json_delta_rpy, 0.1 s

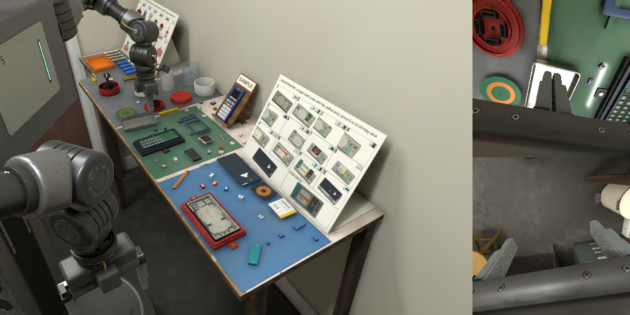R 398 -329 179, 0 0 -100, 73 68 0, 110. L 185 554 55, 0 -1 -100, 57 -82 0, 2. Base. Camera 666 -714 797, -10 80 -60, 99 12 0

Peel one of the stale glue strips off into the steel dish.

{"left": {"grip": 0.03}}
